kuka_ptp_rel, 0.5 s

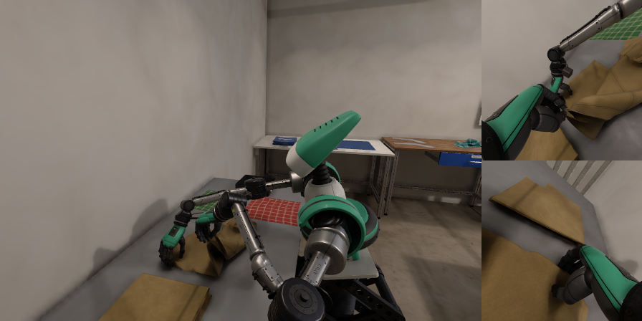R joints 94 -6 -80 36 97 -58 -37, 643 137 15, -1 1 -100, 31 95 0, 38, tips 15 21 124, 21 74 125, 4 74 125, -12 73 122, -28 75 109. L joints 81 73 -49 133 76 -72 33, 472 179 172, 9 -4 -100, -90 43 -10, 0, tips 16 -50 121, 22 -61 126, 5 -48 123, -12 -50 122, -27 -52 109. Torso joints 162. Base. Camera 208 884 681, 20 -94 -29, -98 -20 -1

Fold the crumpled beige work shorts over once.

R: PTP_REL {A1 -0.12, A2 0.28, A3 -0.07, A4 0.53, A5 -0.12, A6 0.14, A7 0.24}
R: GRIP(1.1)
R: SET_thumb({thumb_x 1.6, thumb_y 23.7, thumb_z -7.0})
R: SET_index({index_x 0.0, index_y -14.1, index_z -2.9})
R: SET_middle({middle_x 0.1, middle_y -10.4, middle_z -2.0})
R: SET_ring({ring_x 0.0, ring_y -4.3, ring_z 0.0})
R: SET_little({little_x -0.1, little_y -3.1, little_z 0.0})
L: PTP_REL {A1 0.03, A2 0.02, A3 0.02, A4 0.08, A5 0.00, A6 -0.04, A7 0.06}
